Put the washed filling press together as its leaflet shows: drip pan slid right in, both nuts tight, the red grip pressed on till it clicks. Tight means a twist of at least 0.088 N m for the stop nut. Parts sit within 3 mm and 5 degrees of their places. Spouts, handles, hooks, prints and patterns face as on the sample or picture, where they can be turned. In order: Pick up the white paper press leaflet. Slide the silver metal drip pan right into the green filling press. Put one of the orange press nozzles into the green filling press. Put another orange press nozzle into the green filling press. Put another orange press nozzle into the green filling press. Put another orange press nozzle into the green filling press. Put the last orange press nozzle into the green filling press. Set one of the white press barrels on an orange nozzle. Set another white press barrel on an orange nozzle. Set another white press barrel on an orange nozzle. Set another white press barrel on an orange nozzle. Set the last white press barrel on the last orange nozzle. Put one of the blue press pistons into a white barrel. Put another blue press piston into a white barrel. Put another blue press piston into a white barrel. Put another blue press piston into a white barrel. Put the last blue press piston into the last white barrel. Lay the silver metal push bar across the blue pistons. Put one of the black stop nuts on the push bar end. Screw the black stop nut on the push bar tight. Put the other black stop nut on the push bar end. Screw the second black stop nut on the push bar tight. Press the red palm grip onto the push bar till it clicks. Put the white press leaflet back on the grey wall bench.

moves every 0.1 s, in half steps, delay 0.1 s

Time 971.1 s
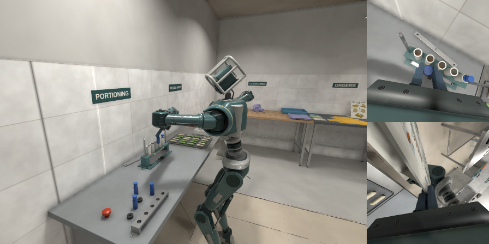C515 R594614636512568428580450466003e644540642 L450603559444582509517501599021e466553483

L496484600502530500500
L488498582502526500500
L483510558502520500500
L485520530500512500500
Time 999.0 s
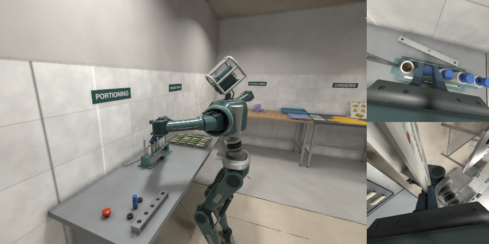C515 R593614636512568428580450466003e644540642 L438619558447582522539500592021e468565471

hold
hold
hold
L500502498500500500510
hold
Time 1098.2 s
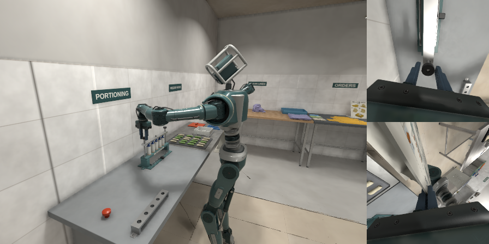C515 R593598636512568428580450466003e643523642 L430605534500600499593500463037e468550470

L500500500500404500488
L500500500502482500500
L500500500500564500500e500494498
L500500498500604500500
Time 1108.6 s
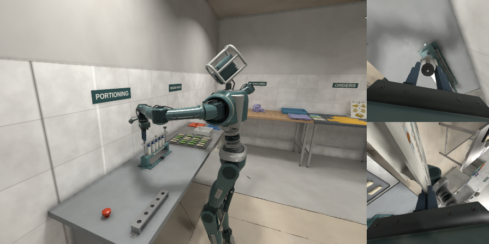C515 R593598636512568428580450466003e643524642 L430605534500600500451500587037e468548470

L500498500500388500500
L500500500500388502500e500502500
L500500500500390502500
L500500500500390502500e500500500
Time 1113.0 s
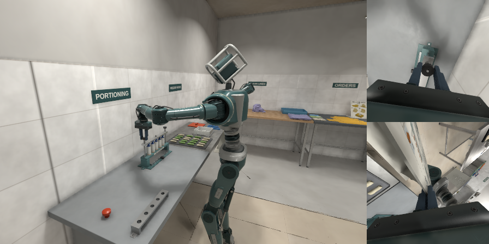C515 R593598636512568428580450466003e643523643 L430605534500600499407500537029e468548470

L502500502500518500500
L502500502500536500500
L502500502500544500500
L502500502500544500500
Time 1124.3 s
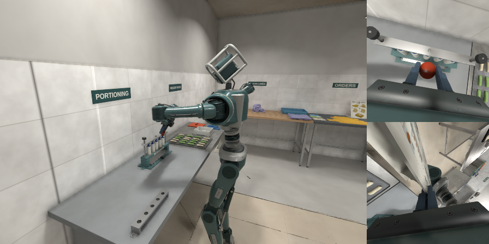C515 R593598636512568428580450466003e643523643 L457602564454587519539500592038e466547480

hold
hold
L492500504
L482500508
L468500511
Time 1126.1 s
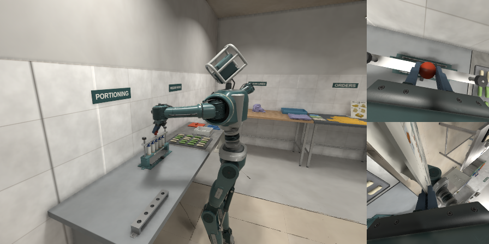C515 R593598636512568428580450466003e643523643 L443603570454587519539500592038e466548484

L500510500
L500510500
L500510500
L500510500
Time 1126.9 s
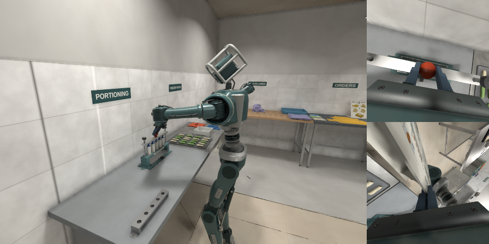C515 R594598636512568428580450466003e643523643 L443607570454587519539500592038e466550485

hold
hold
hold
hold
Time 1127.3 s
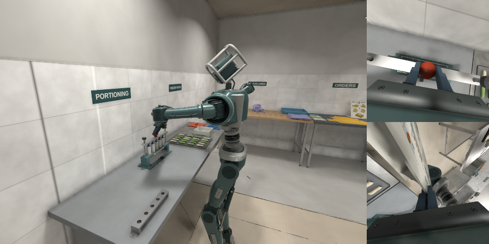C515 R593598636512568428580450466003e643523643 L443607570454587519539500592038e467550485

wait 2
L500504500
L500508500
L500512500
L500518500
L500522500498500498500
L500528500
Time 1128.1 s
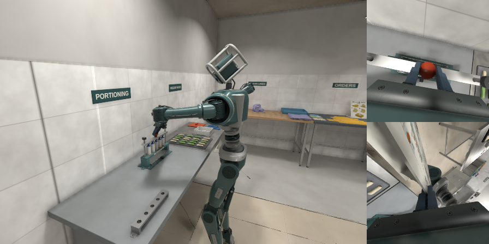C515 R594598636512568428580450466003e643523643 L443607570453586520539500592038e467550485

L500532500
L500538500
L500542500
L500546500
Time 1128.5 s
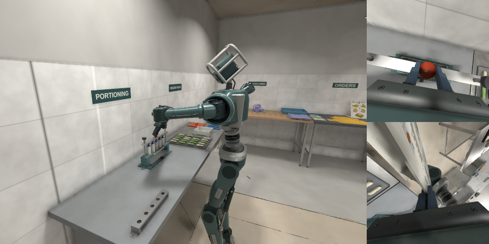C515 R594598636512568428580451466003e643523643 L443607570452586519538501592038e467551485

L500550500
L500556500
L496504502498500496500
L498504502
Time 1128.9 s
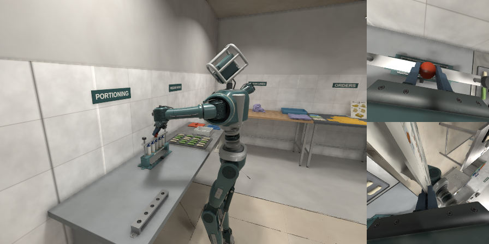C515 R594598636512568428580451466003e643523643 L443607570451585520539501592038e467551485

hold
hold
R500500500
hold
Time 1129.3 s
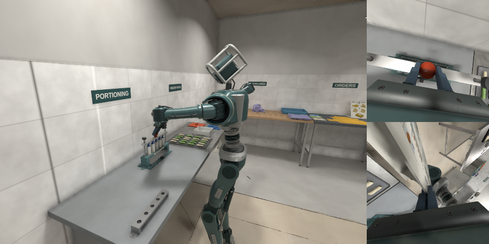C515 R594598636512568428580450466003e643523643 L443607570453586519539501592038e467550485

L502502500500500498500
L502498500
L502494500
L502494500500500498500
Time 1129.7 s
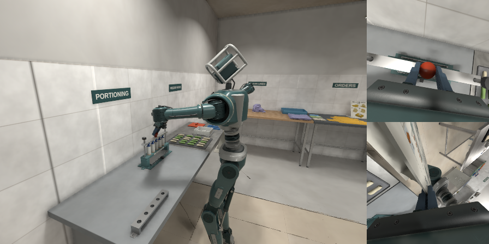C515 R593598636512568428580450466003e643523643 L443607570453586519538501592038e467550485

hold
hold
L502500500
L502504500500500500510
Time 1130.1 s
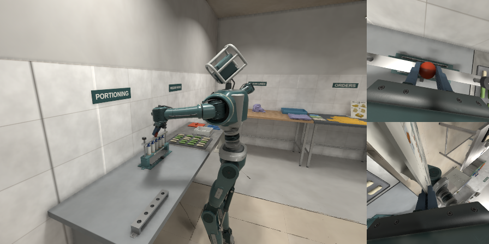C515 R593598636512568428580450466003e643523643 L443606570454587519538500592038e467550485

hold
hold
hold
L500498500
L500490500
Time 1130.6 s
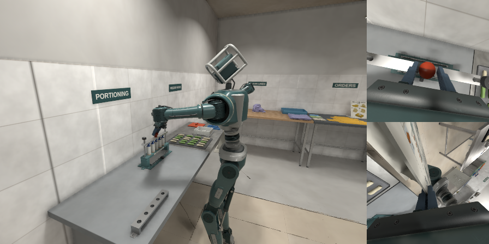C515 R593598636512568428580450466003e643523643 L443607570454587519538500592048e467550485

L504476498
L506460496
L506444492
L500428482
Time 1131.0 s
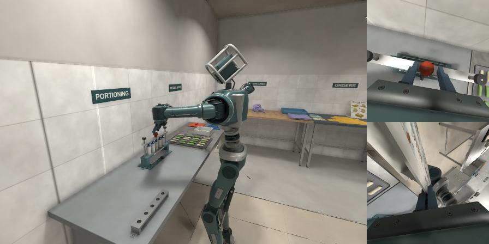C515 R593598636512568428580450466003e643523643 L444598569454587519539500592048e466546484

L495416472500500500512
L489408466
L485406462
L483408460
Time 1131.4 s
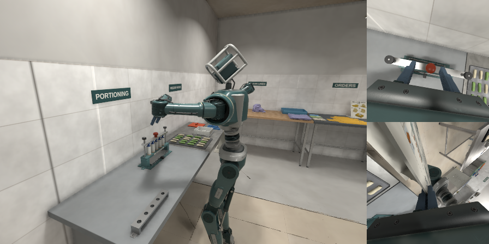C515 R593598636512568428580450466003e643523643 L443582563454587519539500592060e467540479

L481408458
L479408458
L477408456e513458470
L477410456e512460476
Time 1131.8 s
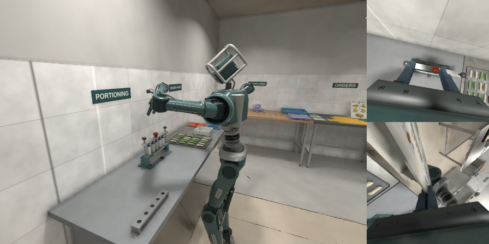C515 R593598636512568428580450466003e643523643 L439562554454587519539500592060e468532471

L477412458e512464478
L479420460
L481428464
L487450474
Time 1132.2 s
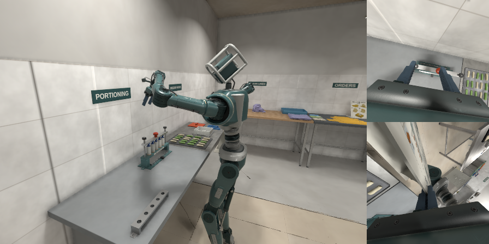C515 R593598636512568428580450466003e643523643 L433541544454587519539500592060e472523465

L490470484
L494486494
hold
hold
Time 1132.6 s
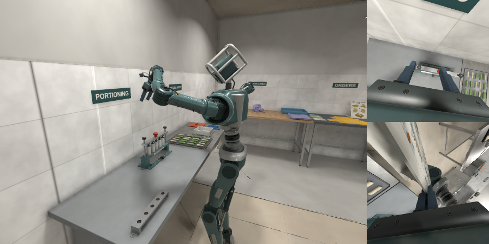C515 R593598636512568428580450466003e643523643 L432537542454587519539500592060e472521465

hold
R494496502
R486492506
R472484509
R458478513
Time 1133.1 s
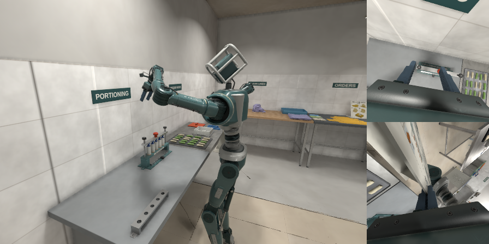C515 R592597636512568428580450466003e643523644 L432537542454587519539500592060e472521465

R442470517
R428464516
R414458510
R404456502
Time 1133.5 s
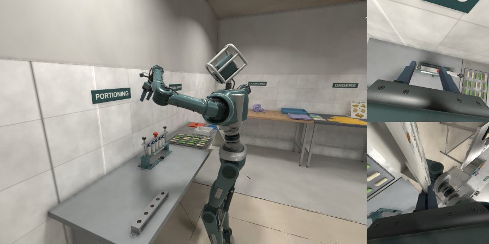C515 R578590640512568428580450466003e635529652 L432537542454587519539500592060e472521465

R402456492
R404458484
R407462472
R409466462
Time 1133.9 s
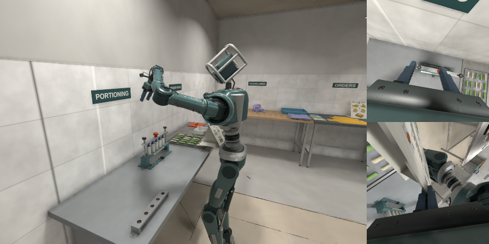C515 R557580638513568428580450466003e621539661 L432537542454587519539500592060e472521465

R411468454
R411470446
R413474436
R417478430e412526514
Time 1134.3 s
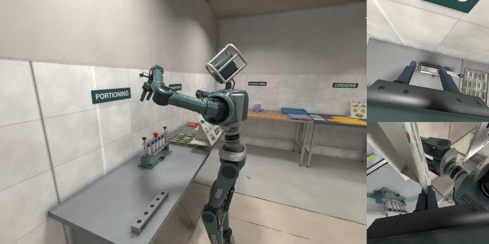C515 R540574629513568428580450467003e607546666 L432537542454587519539500592060e472521465

R422480426e406522506
R424482422e404522500
R428486418e404518494
R432488417
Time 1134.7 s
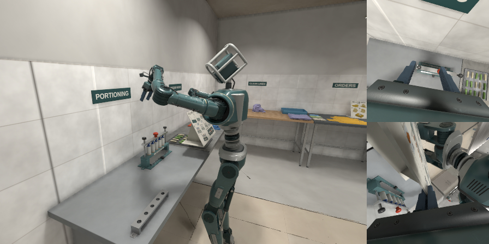C515 R520570611513568428580450467003e581553667 L432537542454587519539500592060e472521465

R434490413
R436494411
R438496409
R440496407
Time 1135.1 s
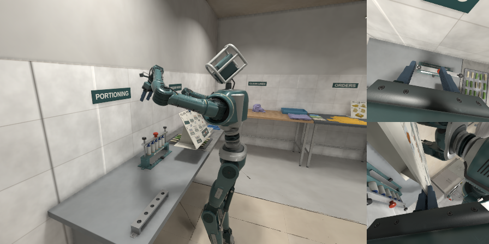C515 R506568592513568428580450467003e560555662 L432537542454587519539500592060e472521465

R442498405
R444500405
R446502405e423492448
R448504405
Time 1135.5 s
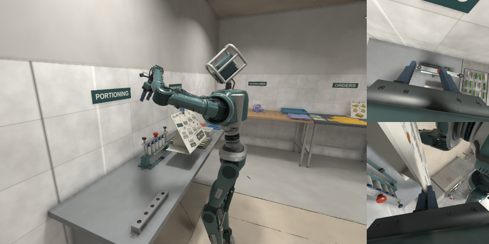C515 R494567571513568428580450467003e541555651 L432537542454587519539500592060e472521465

R450506405
R450508403
R450508403
R452510403
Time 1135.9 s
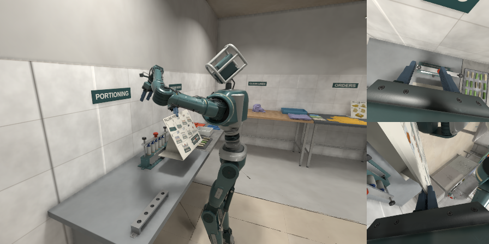C515 R484569552513568428580450467003e530554640 L432537542454587519539500592060e472521465

R454510407
R458510413
R466508427
R473508443
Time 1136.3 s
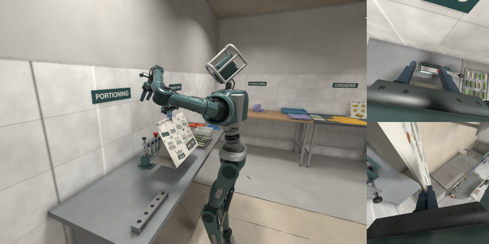C515 R474571529513568428580450467003e517552619 L432537542454587519539500592060e472521465

R481512462
R487516476
R494526490
R498536498
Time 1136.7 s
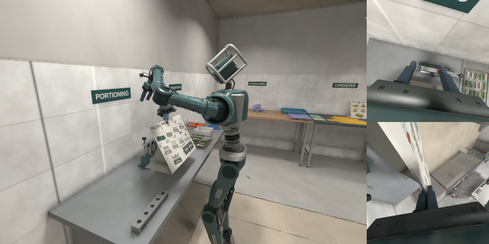C515 R470574522512568428580450466003e515553613 L432537542454587519539500592060e472521465

R500546502
R500550502
R502548500
R500548500
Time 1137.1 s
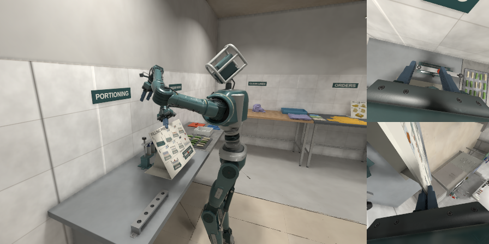C515 R470584522512568428580450466003e516559613 L432537542454587519539500592060e472521465

R500548500
R500544500
R500534500
R500522500
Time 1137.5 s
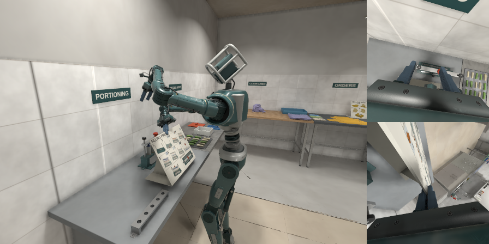C515 R470594522512568428580450466003e517563613 L432537542454587519539500592060e472521465

R502510500
hold
hold
hold
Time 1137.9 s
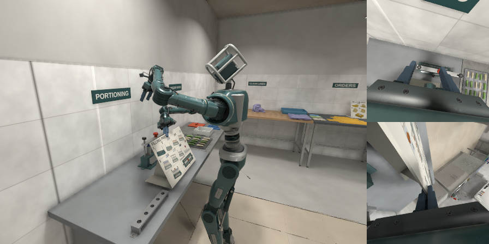C515 R470596521512568428580450466003e518564613 L432537542454587519539500592060e472521465

R500500502
R500504502
R500508500
R500510500
R500510500
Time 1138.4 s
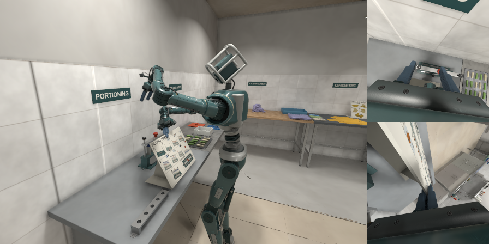C515 R470597522512568428580450466003e518565613 L432537542454587519539500592060e472521465

R500510500
R500510500
R500510500
R498512500
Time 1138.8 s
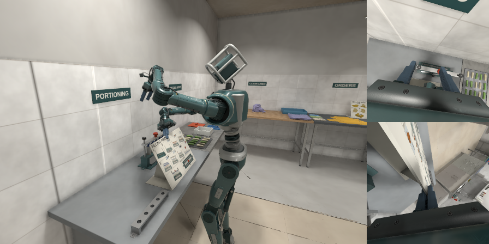C515 R470599522513569429580450466003e518565612 L432537542454587519539500592060e472521465

R500500500498500500500
hold
hold
hold
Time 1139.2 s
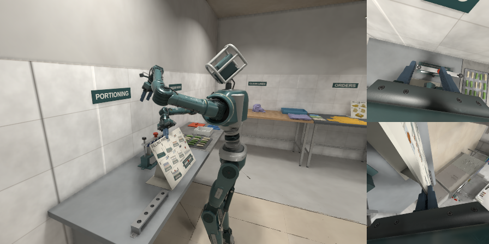C515 R470599522513569429580450466003e518565612 L432537542454587519539500592060e472521465

hold
hold
R498500500496502502528
R498498500494502502500
R496490500
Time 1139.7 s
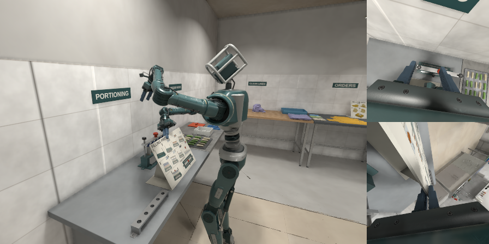C515 R470599522512568428580450466015e518566613 L432537542454587519539500592060e472521465

R490480502
R482466508
R480456514
R486456522
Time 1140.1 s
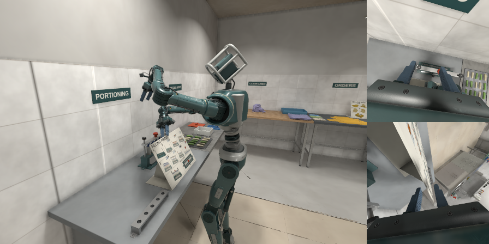C515 R466592523512567427580450466031e517562612 L432537542454587519539500592060e472521465

R497460530
R519470544
R539482555
R545488559
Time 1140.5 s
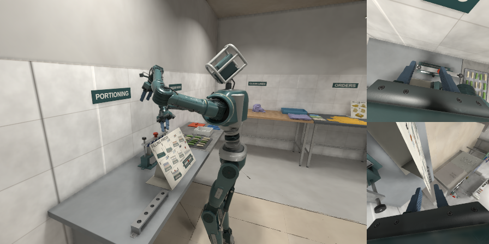C515 R470586532511567427580450466031e520560621 L432537542454587519539500592060e472521465

R543490555
R533494539
R520498522
R510498510
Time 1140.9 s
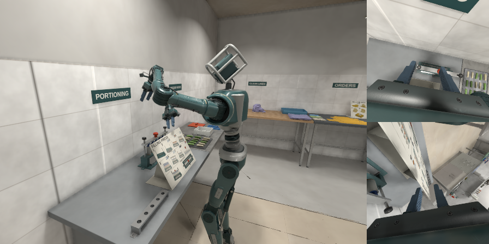C515 R477584541511567427580450466031e525561631 L432537542454587519539500592060e472521465

hold
R500500500
hold
hold
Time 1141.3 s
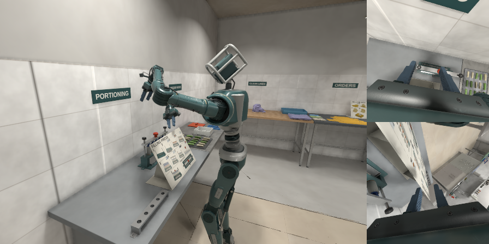C515 R477584542512567427580450466031e525561632 L432537542454587519539500592060e472521465

hold
hold
hold
hold
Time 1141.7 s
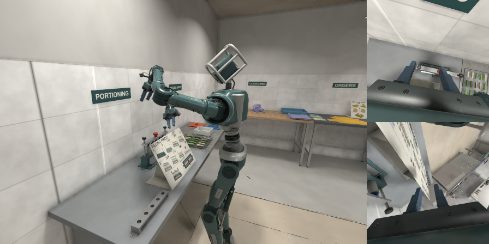C515 R477584542512567427580450467031e525561632 L432537542454587519539500592060e472521465

hold
hold
hold
hold
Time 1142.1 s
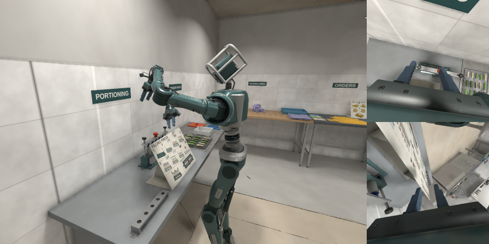C515 R477584542512567427580450467031e525561632 L432537542454587519539500592060e472521465

done
